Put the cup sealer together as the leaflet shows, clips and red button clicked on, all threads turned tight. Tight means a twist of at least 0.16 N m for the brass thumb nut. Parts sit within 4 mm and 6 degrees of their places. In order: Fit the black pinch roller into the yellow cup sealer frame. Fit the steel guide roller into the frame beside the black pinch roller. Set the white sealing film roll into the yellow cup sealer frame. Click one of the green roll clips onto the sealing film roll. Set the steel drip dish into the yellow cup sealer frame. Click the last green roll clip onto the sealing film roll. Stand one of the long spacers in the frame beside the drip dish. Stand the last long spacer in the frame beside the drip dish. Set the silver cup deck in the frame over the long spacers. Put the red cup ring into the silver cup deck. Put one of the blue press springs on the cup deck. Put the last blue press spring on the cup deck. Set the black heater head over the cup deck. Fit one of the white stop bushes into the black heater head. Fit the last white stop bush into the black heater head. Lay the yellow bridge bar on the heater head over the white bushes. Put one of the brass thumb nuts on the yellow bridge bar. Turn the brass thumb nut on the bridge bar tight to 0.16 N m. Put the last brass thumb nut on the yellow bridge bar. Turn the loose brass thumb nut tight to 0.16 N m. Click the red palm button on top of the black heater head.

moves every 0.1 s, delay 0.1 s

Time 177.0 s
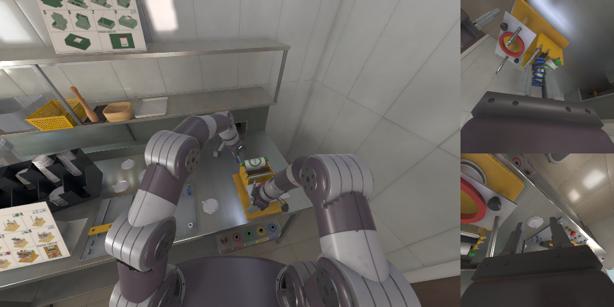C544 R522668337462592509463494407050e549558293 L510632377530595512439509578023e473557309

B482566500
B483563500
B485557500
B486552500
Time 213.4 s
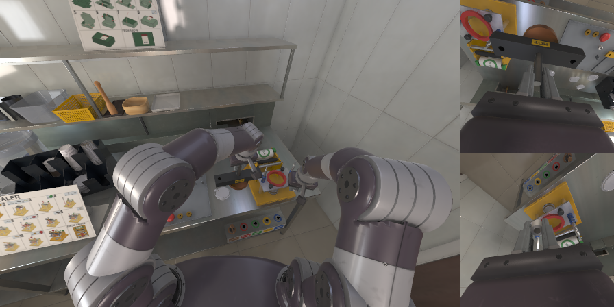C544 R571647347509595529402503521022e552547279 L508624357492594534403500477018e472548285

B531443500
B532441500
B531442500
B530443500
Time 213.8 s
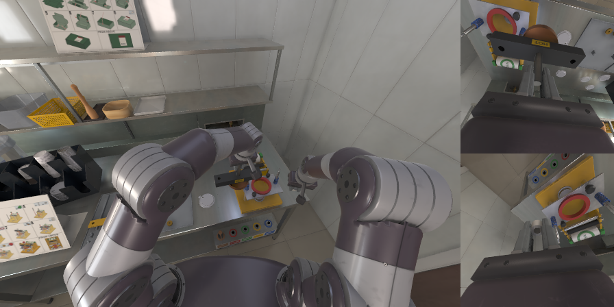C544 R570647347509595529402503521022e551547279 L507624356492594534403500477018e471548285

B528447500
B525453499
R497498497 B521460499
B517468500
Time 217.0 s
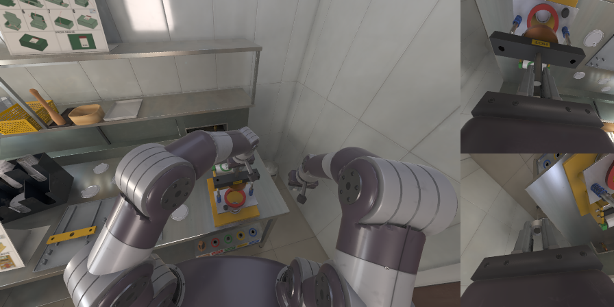C544 R570646347509595529402503521022e551547278 L506628358492594534403500477018e471549286

hold
hold
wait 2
L499505497500499499500
L499513496499499500500
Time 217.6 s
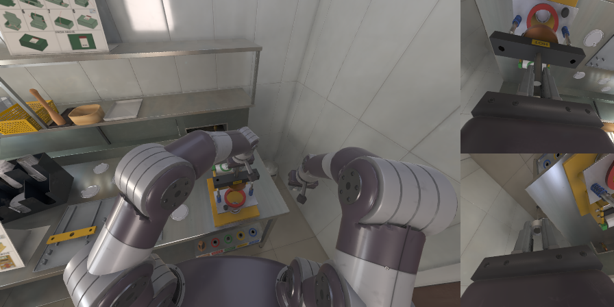C544 R570646347509595529402503521022e551547278 L505628358492594534403500476018e471549286

L499513496
L499508497
L499502497
hold
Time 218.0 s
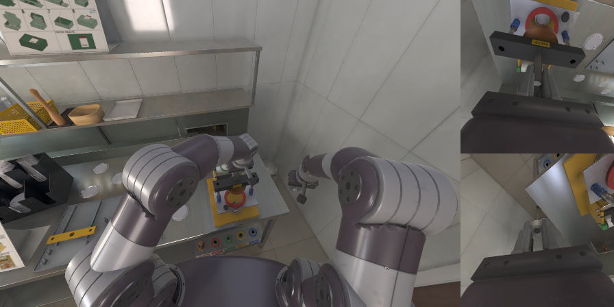C544 R570646347509595529402503521022e551547278 L505634357492594532403500476018e472550287

hold
hold
L499501499
L499506499
L499508498
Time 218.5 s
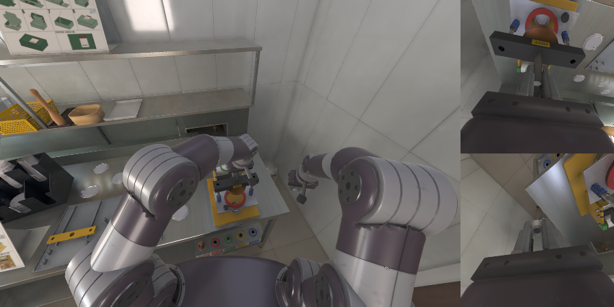C544 R570646347509595529402503521022e551547278 L505635357492594533403500476018e472550288

L499507498
L500503498
hold
hold
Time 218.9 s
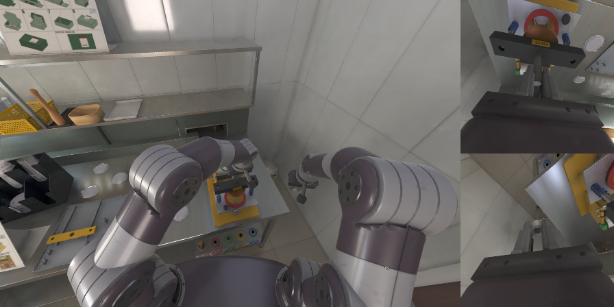C544 R570646347509595529402503521022e551547278 L505639357491594532403500476018e473552289

hold
L499507498500500499500
L500518498
L500523499
L500521499
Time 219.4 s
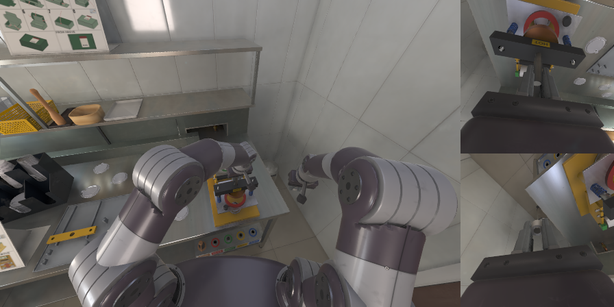C544 R570646347509595529402503521022e551547278 L505644357492594532403500476018e474553290

L500517498
L500510498
L500503498
hold
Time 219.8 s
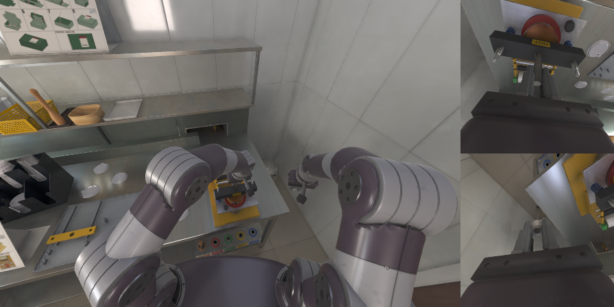C544 R570646347509595529402503521022e551547278 L505652357492594532403500476018e476557293

L500497498
hold
hold
L500499498500500500514
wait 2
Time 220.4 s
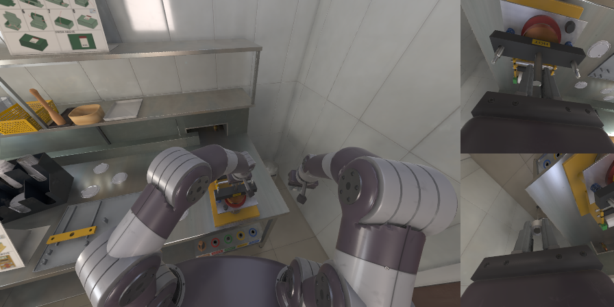C544 R570646347509595529402503521022e551547278 L505653357492594532403500476020e477557293

hold
L499496498
L499490496
L500481492
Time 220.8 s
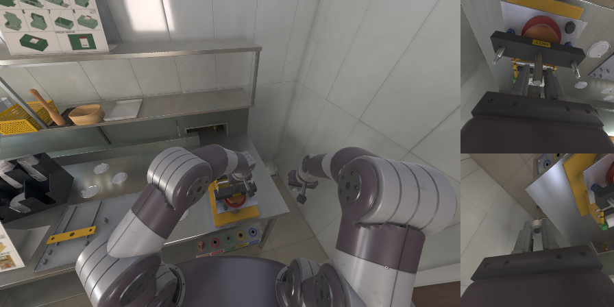C544 R570646347509595529402503521022e551547278 L505652357492594532403500476032e476557293

L501472489
R488499502498497500500 L501474490
R468499509494491500500e495498516 L500487494e497496495
R453500514491487501500e496499513 L489488496498498499500e493492496
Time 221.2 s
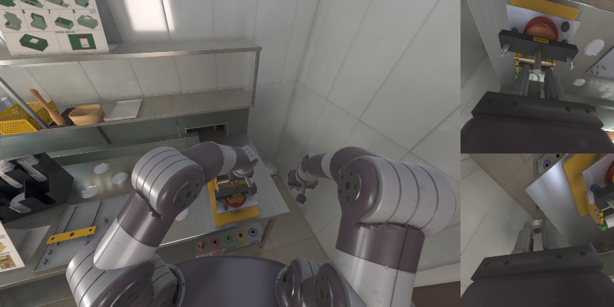C544 R569646348508596528402503519022e551547279 L506643354492594533403500476032e474552288

R448501516490486501500 L470476494494493498500e481485491
R447501516490485502500e493506514 L453473490491488497500e474483487
R447499515490485502500e493508512 L442483487491485497500e474484488
R448499514490486502500 L439494484492483497500
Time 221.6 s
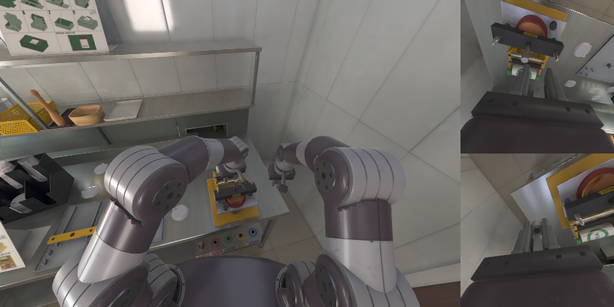C544 R548647354503599516400504499022e546550288 L495635351492597525406501467032e467548284

R449500515489486501500 L440498481493482497500
R458501513491488501500 L440500477493480496500
R475500507495493501500 L442502471492479496500
R490499501499497501500 L449510467493480496500
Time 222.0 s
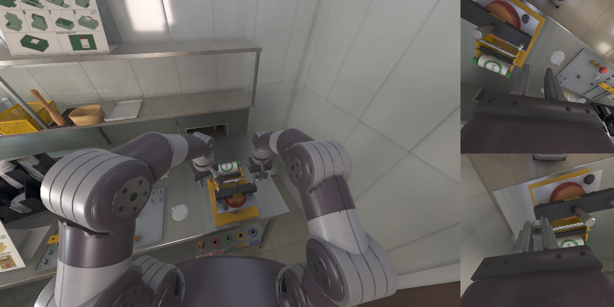C544 R529647360501600501402501479022e539556300 L470634344493599512418502443032e457544278

R498498498500499501500 L456523466495480496500
L460534466496481496500
L464540469496482497500
L473533476497486498500
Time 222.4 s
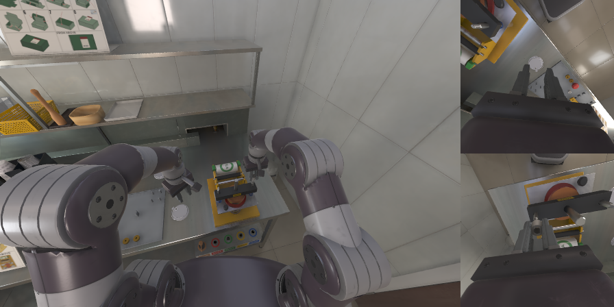C544 R526647361500600500403500477022e538557302 L451643331499600503437502422032e452543274

R500500500 L487516488
hold
L500500498
hold
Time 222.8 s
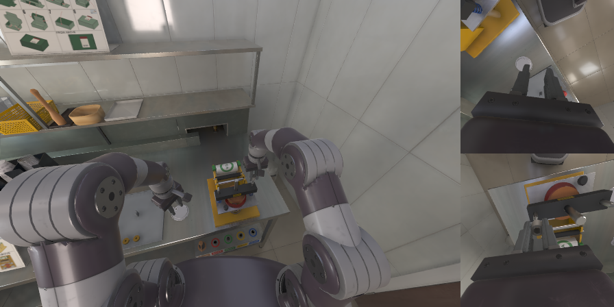C544 R526647361500600500403500477022e538557301 L444652324501600500447501415032e450545275

hold
hold
R500500500 L501499500
hold
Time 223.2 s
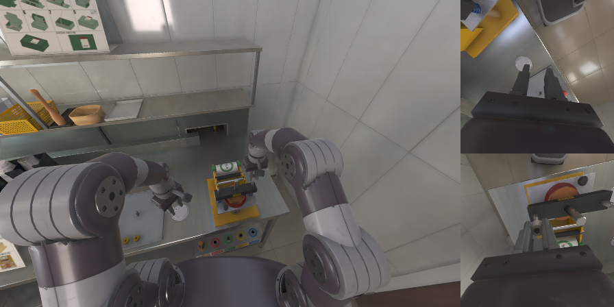C544 R526647361500600500403500477022e538557301 L444652324501600500447501415032e450545275

R501499500
hold
hold
hold
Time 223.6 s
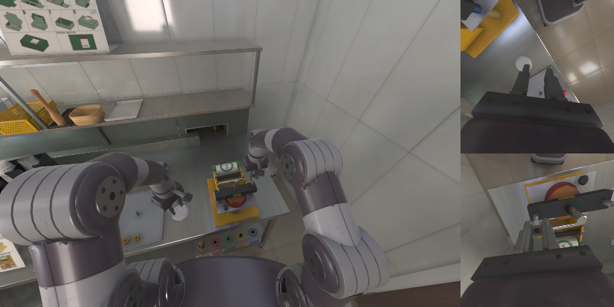C544 R526647362500600500403500477022e538557302 L444652324501600500447501415032e450545275

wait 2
R502506499501499500500e500498503 Le500501500
R503513499e500499504
R502513499e500501505
R501510498501500501500
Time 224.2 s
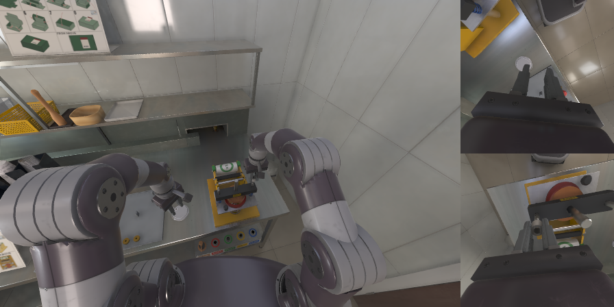C544 R527652362500600501403500476022e538558303 L444652325501600500447501415032e450546275

R500505499
hold
hold
hold
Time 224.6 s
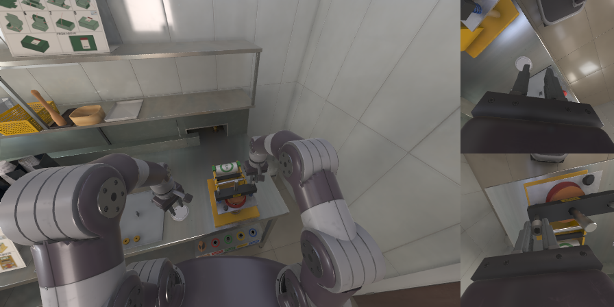C544 R527654362499600501403499476022e538559304 L444653324501600500447501415032e450546275

hold
R501504499e500506499 Le501505496
R501508498
R500510498
R500508499
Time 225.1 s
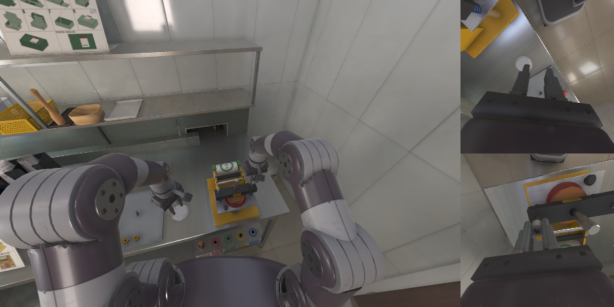C544 R527654361499600501403499476022e538559304 L444651324501600500447501415032e450545274

R500506499
hold
hold
hold
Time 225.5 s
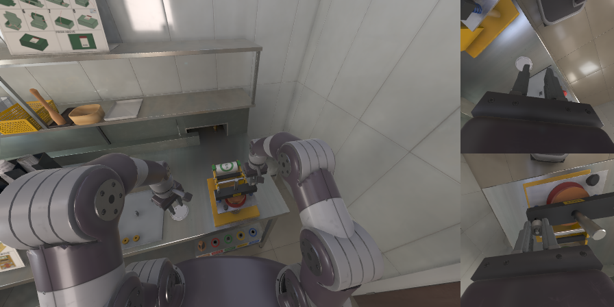C544 R527657361499600501403499476022e538560305 L444651324501600500447501415032e450545274

R501505498
R500511499
R500513499
R501512498
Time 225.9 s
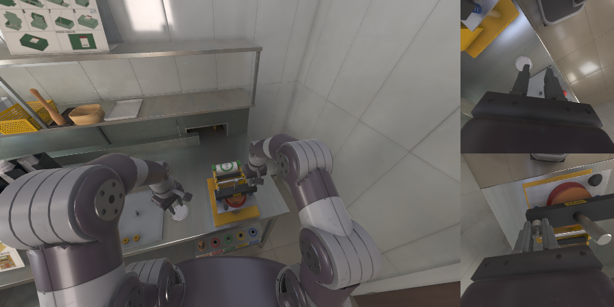C544 R527660362499600501403499476022e538561306 L444651325501600500447501415032e450545274

R501507498
hold
R500500498
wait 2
R500500498500500500517
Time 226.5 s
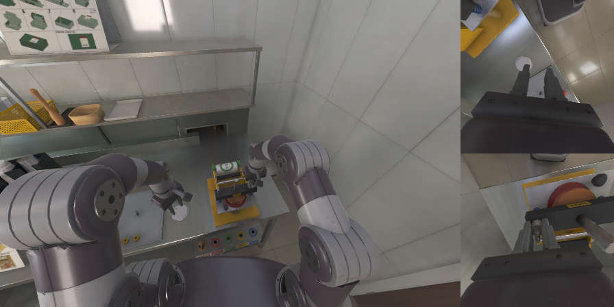C544 R527663361499600501403500476022e537563307 L444651324501600500447501415032e450545274

hold
hold
R500499499500500500500
R501490500 L489506505500499500500
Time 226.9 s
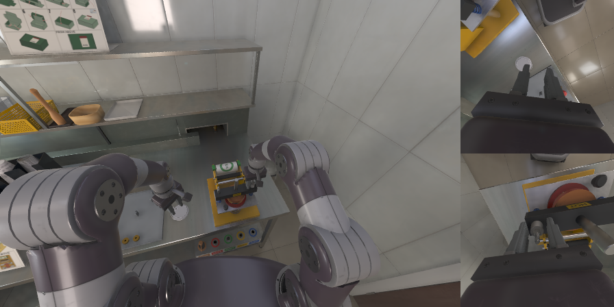C544 R527663361499600501403500476039e537563307 L444651324501600500447501415032e450545274

R501474500 L470517515500496500500
R504464489 L456525522500495500520
R510462471499502500500 L450527525500495501500
R520467457499504500500 L449527522501496501500
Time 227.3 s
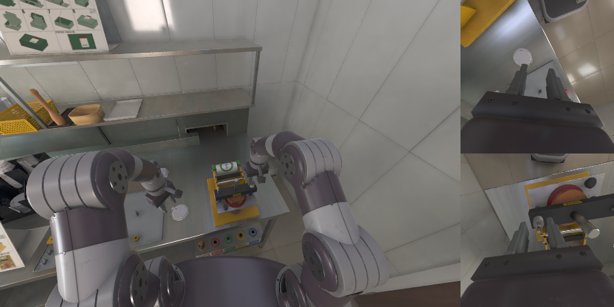C544 R528652358499600502403500476039e538558302 L431659331502600499452500412052e445549284

R531474451499508500500 L449526518501499501500
R541486453499512499500 L448525513501502501500
R548497459499516499500 L446525510501505502500
R547509459498517500500 L443525507501506502500
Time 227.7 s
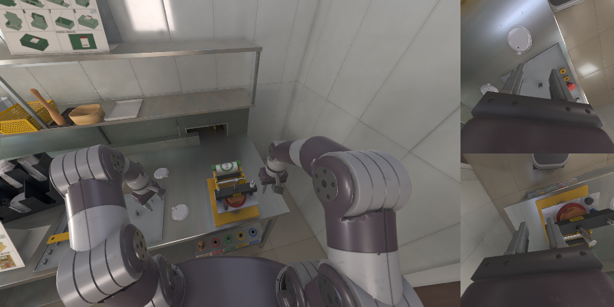C544 R542644340499600502401500490039e544548284 L409670339502600500452501412052e432559299

R538520455498515500500 L443524503501507502500
R524520461498511499500 L443523497501507502500
R511511477 L442523492501506502500
Re500501499 L442522488501504501500e460523503
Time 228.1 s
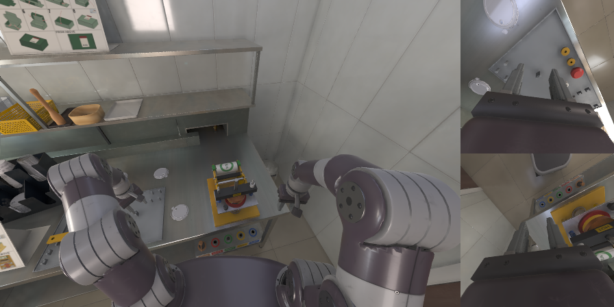C544 R555650324499600500400499509039e548546273 L385681340501600500444501417052e417571304

R501500498 L443522484501500501500
L444522480501497502500
L446521478500496502500
L448520477500496502500
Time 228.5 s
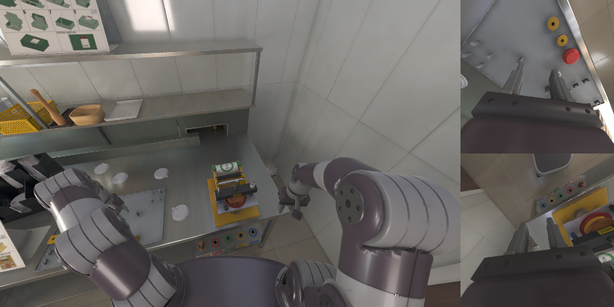C544 R556652323500600500400500509039e549547273 L362692333502600501444502417052e401582303

L447520476500496502500
L457516481500497501500
L475509489500498501500
L490502495
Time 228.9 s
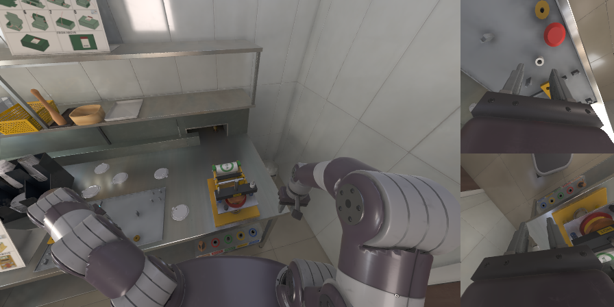C544 R556651323500600500400500509039e549547273 L342700325502600501448501414052e389597298

L498499498
hold
hold
hold
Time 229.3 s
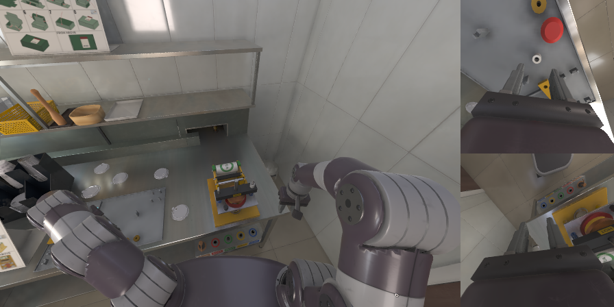C544 R556652323500600500400500509039e549547273 L341700325500600501449501414052e387599298

L502520500500500501486
L504539500
L504542500
L502533500
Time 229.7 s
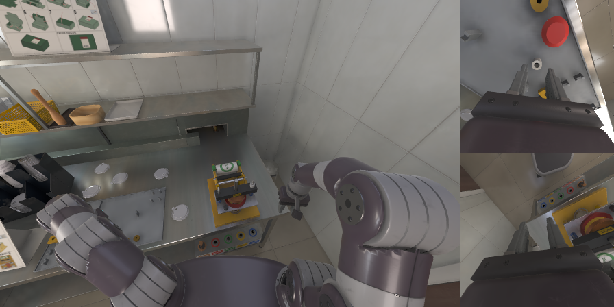C544 R556651323500600500400500509039e549547273 L341711325500600500449500414038e387605299

L501523500
L501515499
L501506499
hold
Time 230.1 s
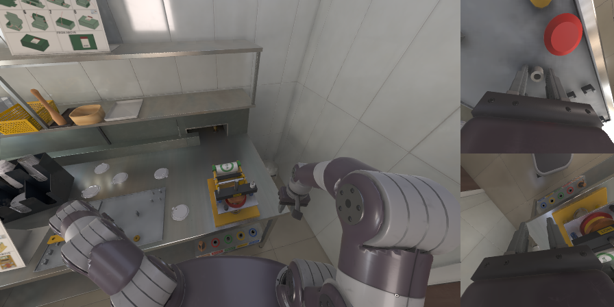C544 R556651323500600500400500509039e549547273 L342720325500600500449500414038e386615299

hold
L501499499500500500462
hold
hold
hold
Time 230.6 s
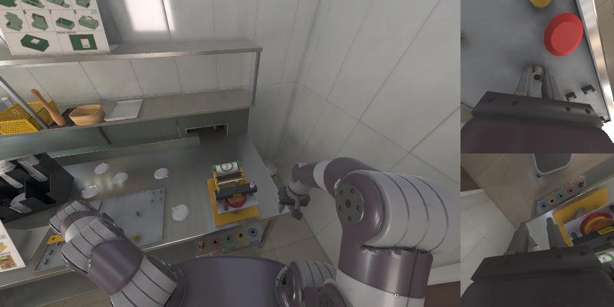C544 R556651323500600500400500509039e549547273 L342720325500600500449500414022e386615299

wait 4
L501498500
hold
hold
hold
L501484499
L503469499
L510456500500502500500
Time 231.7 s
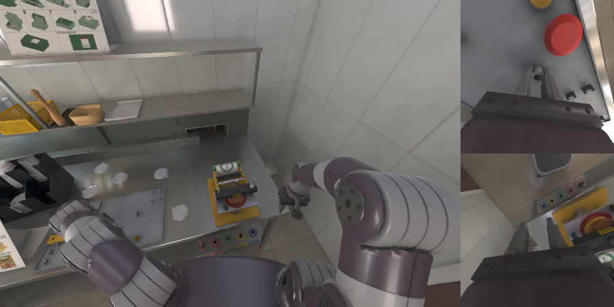C544 R556651323500600500400500509039e549547273 L342718325500600500449500414021e386613299

L520450501499504500500
L532449504499506500500
L541451505500508499500
L545452506500509499500
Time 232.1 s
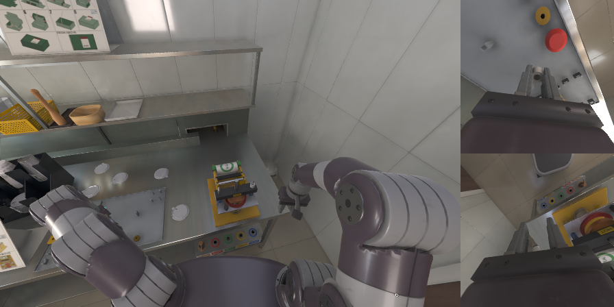C544 R556651323500600500400500509039e549547273 L349699326498600500444499417021e392592299

L546452506499509499500
L546452505499509498500
L546452506500509498500
L547452506500509499500
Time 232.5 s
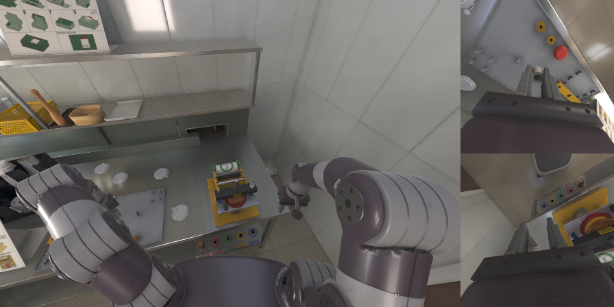C544 R556651323500600500400500509039e549547273 L367679329498600500434499425021e406571298

L547452505499509499500
L547451505499509499500
L547453507499510499500
L548460511500511499500
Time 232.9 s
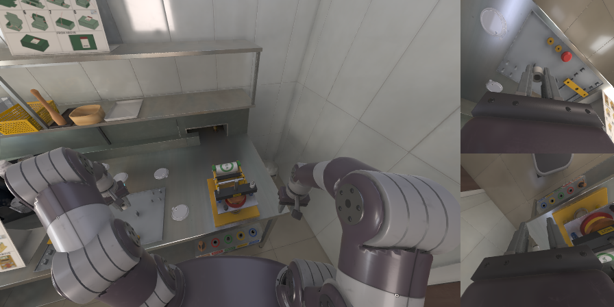C544 R556651323500600500400500509039e549547273 L387658332498600500425499434021e423555292

L550468516500513498500
L554481522500515498500
L557493527500517499500
L560499526500518499500
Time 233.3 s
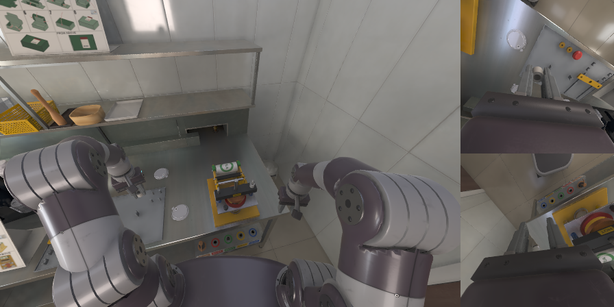C544 R556651323500600500400500509039e548547273 L407645339499600501414499449021e436548289

L561500522500519499500
L564499517500519499500
L566499513500519499500
L565501508501518499500
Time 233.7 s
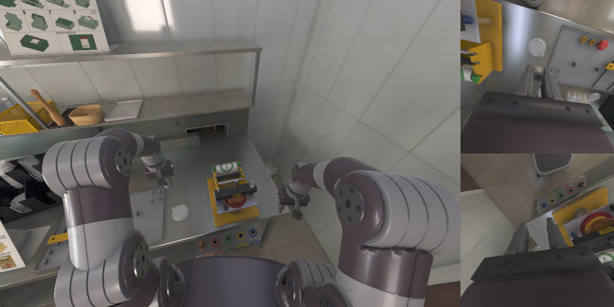C544 R556652323500600500400500509039e548547273 L433645348498600500403498475021e446548292

L566503504501519499500
L565504502500519499500
L566504501500519499500
L566504501500519498500
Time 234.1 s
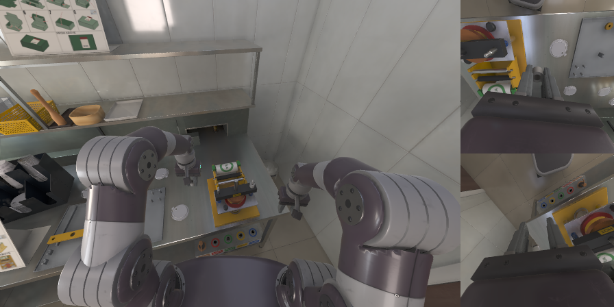C544 R556652323500600500400500509039e548547273 L460646351498600501400498502021e456549294

L562504501500518498500
L543503500500513499500
L520501499500506499500
L506500499
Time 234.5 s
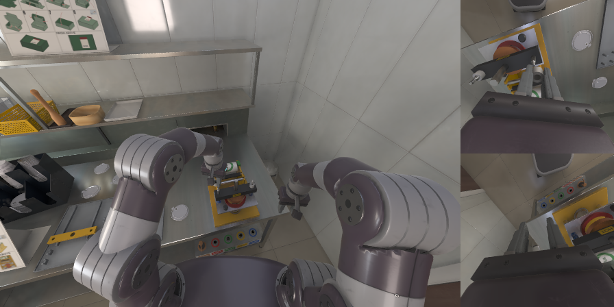C544 R556652323500600500400500509039e548547273 L484648352498600501403498525021e465551297

hold
hold
hold
hold
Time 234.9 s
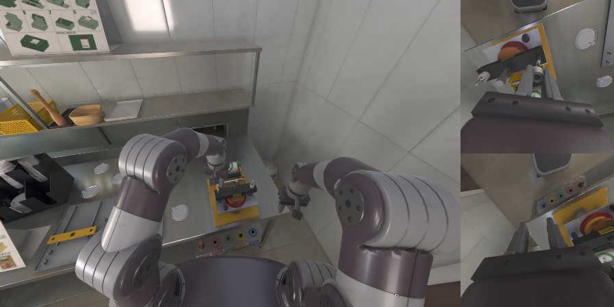C544 R556652323500600500400500509039e548547273 L486648352500600501404499527021e466552297

hold
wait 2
L499500499
hold
L499499499
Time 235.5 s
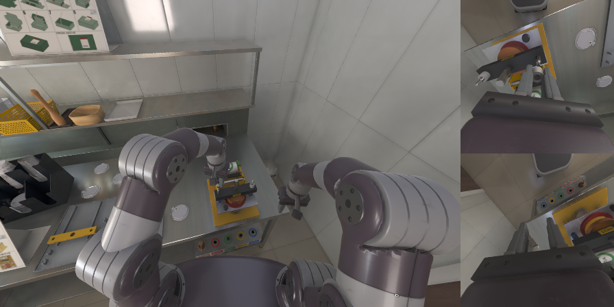C544 R556652323500600500400500509039e548547273 L486648352499600501404499527021e466552298

hold
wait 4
L498507496500501500500
L497514494500502499500
L498515495
